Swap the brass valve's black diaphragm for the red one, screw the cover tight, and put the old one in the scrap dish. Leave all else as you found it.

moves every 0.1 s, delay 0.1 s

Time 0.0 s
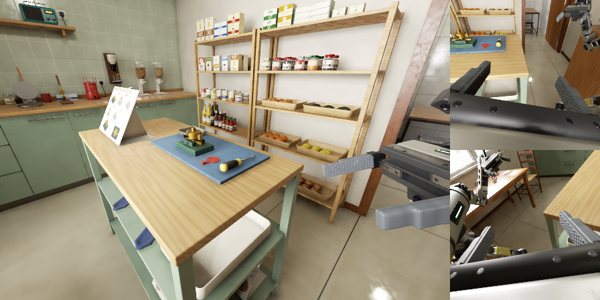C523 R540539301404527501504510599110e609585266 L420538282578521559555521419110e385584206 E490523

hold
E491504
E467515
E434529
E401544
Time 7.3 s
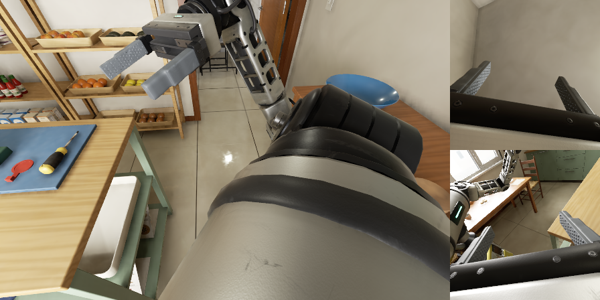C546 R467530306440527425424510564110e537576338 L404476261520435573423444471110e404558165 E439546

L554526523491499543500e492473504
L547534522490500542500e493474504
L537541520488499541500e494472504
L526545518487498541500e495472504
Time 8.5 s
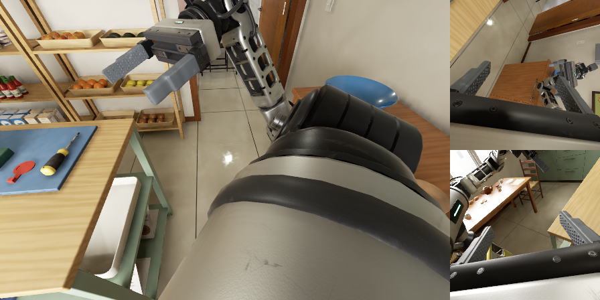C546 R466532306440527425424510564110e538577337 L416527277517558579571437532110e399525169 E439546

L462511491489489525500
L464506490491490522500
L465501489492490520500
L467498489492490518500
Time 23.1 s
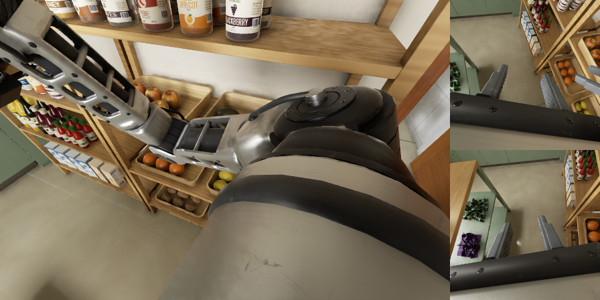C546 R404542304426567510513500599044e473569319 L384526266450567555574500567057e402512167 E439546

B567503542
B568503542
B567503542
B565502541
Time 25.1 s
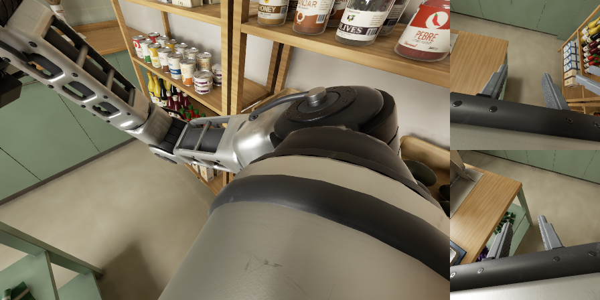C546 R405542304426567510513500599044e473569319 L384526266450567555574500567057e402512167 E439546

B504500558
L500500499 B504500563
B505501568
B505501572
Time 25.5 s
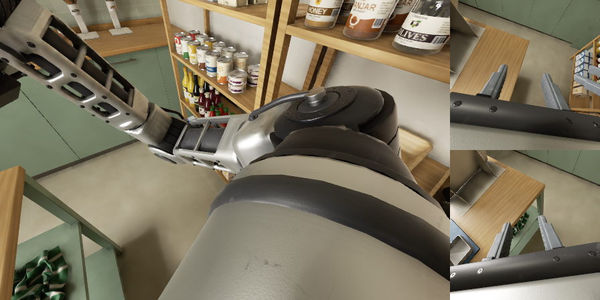C546 R404542304426567510513500599044e470569318 L384526265450567555574500567057e404512164 E439546

B506500576
B506500579
R500500500 B506500581
B506501582
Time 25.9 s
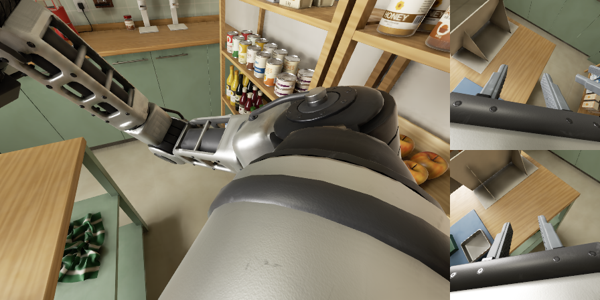C546 R404542304426567510513500599044e473569319 L384526265450567555574500567057e402512167 E439546

L500500499 B506501583
B506501583
B505500583
B505500582
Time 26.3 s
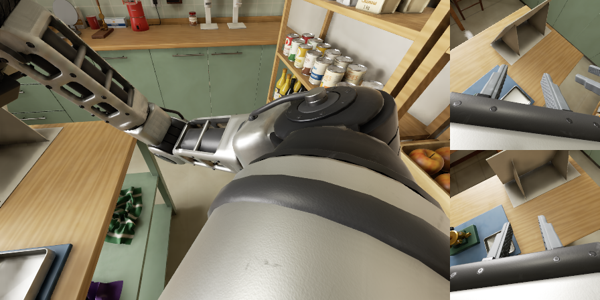C546 R404542304426567510513500599044e473569319 L384526265450567555574500567057e402512167 E439546

B506500581
B506501579
B506501575
B505500571
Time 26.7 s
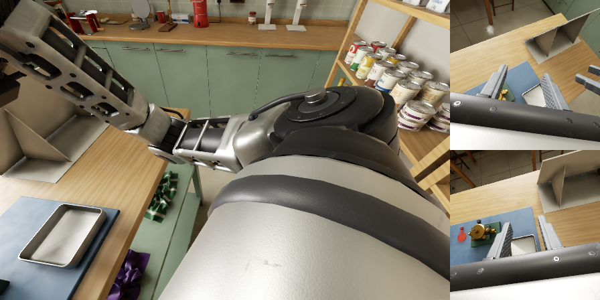C546 R404542304426567510513500599044e470568318 L384526265450567555574500567057e404512164 E439546

B504500567
B504500563
B504500558
B504500552
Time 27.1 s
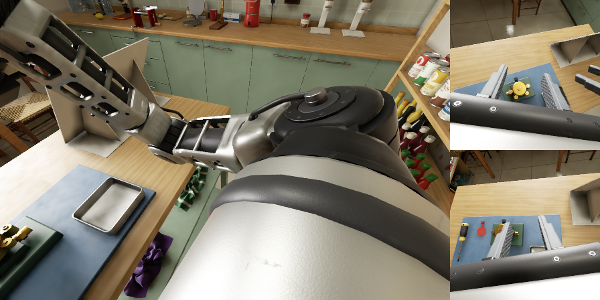C546 R404542304426567510513500599044e471569319 L384526265450567556574500567057e403512165 E439546

L500500501 B504500546
B503500540
R501500501 L500500501 B502500533
B502500526
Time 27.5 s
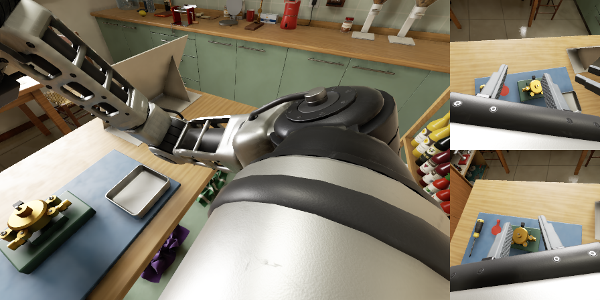C546 R404542304426567510513500599044e473569319 L384526265450567556574500567057e402512167 E439546

L501500501 B501500518
B501500511
R501500501 L501500501
hold
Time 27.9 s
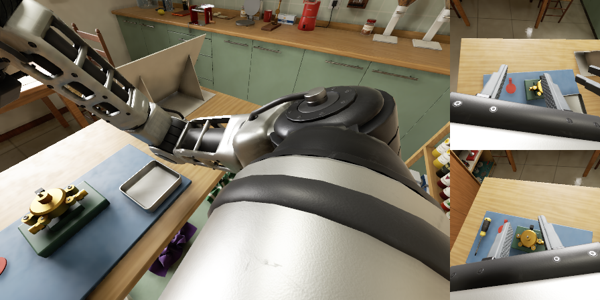C546 R405542304426567510513500599044e473569319 L384526266450567555574500567057e402512167 E439546

hold
hold
hold
E503499
E519498
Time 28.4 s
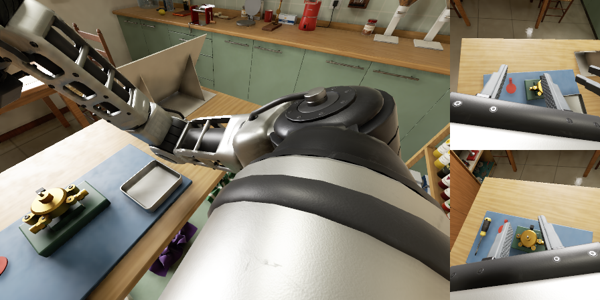C546 R405542304426567510513500599044e473569320 L384526266450567555574500567057e402512168 E439546

E548495
E582492
E612489
E630487
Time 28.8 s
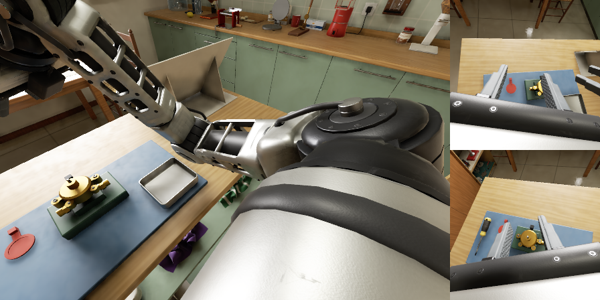C545 R424543324430567526535500594044e494569323 L396526291464567565587500549057e391513191 E452545

E635487
E626488
E603490
E569493
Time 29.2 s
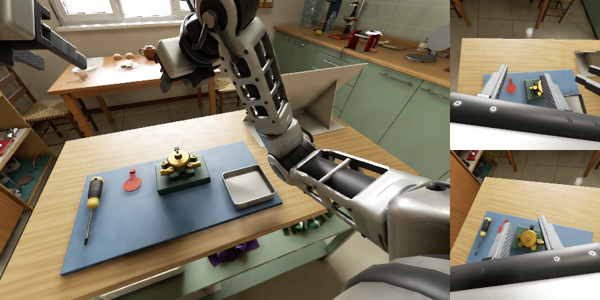C542 R487544349455567559580500560044e546570312 L445528337504567574600500494057e388514255 E484541

hold
hold
hold
hold
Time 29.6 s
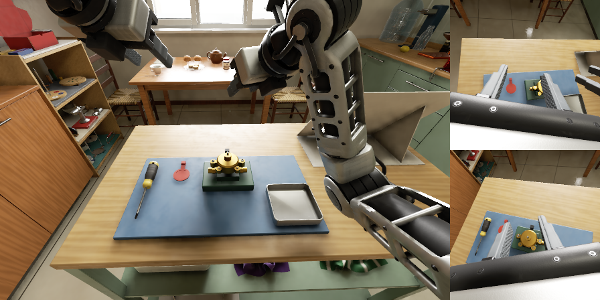C541 R508544350466567566589500545044e560571302 L465528345517567573597500477057e394514274 E494540

hold
hold
R501501499 L500502500
R504504495499499500500e507501502 L496509500499499500500
R507509489498499499500e517502500 L492519499497498500500
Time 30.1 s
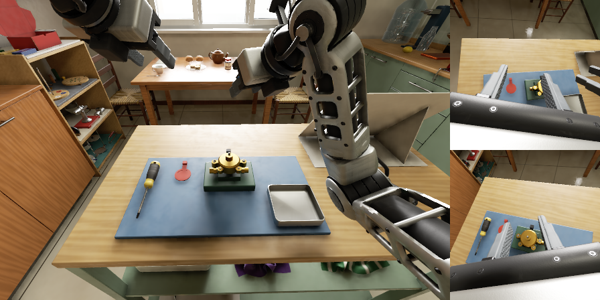C541 R509544349466567566589501545044e560571302 L466528345518567572597500476057e395514275 E494540

R512515482497498498500e528503496 L487532498495496500500
R517520475497497498500e536505489 L483541498494495500500
R519523472496497498500e540505486 L480548498494495501500
R518522472495497497500e540500486 L479550497494495501500
